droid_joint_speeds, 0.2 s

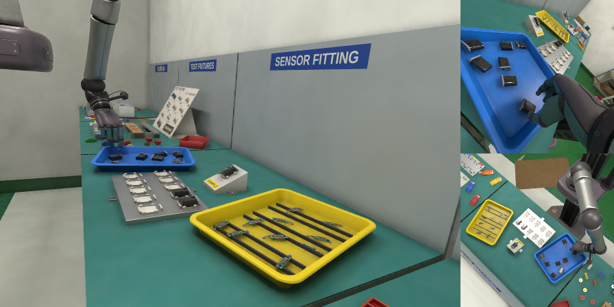R joints -43 74 24 93 116 -64 4, 322 282 854, 6 2 -100, 30 -95 0, 26, tips 14 18 124, 15 76 125, 6 43 74, -10 40 66, -22 39 60. Torso joints 864. Base. Camera 208 -797 1096, 46 86 -23, 89 -46 7

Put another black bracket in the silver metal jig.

[-0.05, 0.17, -0.03, -0.15, -0.04, 0.02, 0.02, 0.73, 0.000, 0.000, 0.000, 0.000, 0.000, 0.000, 0.000, 0.000, 0.000, 0.000, 0.000, 0.000, 0.000, 0.000, 0.000, 0.000, 0.000, 0.000, 0.00]
